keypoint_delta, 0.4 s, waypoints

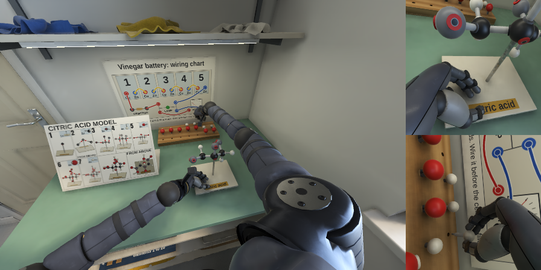R -6 502 824, 25 82 52, -83 -9 54, 15, tips 15 31 124, 23 60 125, 7 61 125, -10 42 59, -22 40 53. L 14 548 346, 74 67 11, 27 -15 -95, 21, tips 15 -29 124, 24 -65 125, 6 -65 125, -10 -40 66, -21 -39 60. Base. Head -42 38. Camera 583, 0 62 79, 100 0 0

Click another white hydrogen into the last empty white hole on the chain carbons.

R508466469462507511485507491t500506499i500498500m500496499r500500500l500500500 L498493498502500495498500512t500500500i500501500m496484506r500500500l500500500 B500500500 E500500
